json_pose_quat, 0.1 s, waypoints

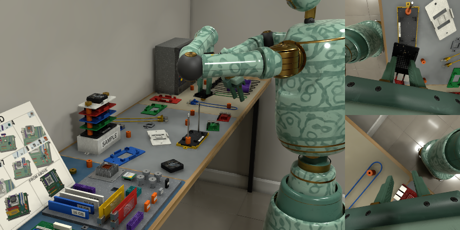R 412 -107 91, -16 -35 -92, -92 39 1, 42. L 406 200 198, 0 0 -100, 100 0 0, 27. Base. Camera -477 1617 698, 56 -76 -34, -80 -59 1
{"right": {"position": [0.412, -0.107, 0.091], "rotation": [0.166, 0.543, -0.816, 0.106], "gripper": 0.042}, "left": {"position": [0.406, 0.200, 0.198], "rotation": [0.002, 0.706, 0.708, 0.000], "gripper": 0.027}, "base": [0.000, 0.000, 0.000]}

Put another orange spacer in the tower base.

{"right": {"position": [0.412, -0.106, 0.091], "rotation": [0.163, 0.544, -0.816, 0.106]}, "left": {"position": [0.406, 0.201, 0.199], "rotation": [0.000, 0.706, 0.708, -0.001], "gripper": 0.021}, "base": [0.039, 0.047, 0.083]}
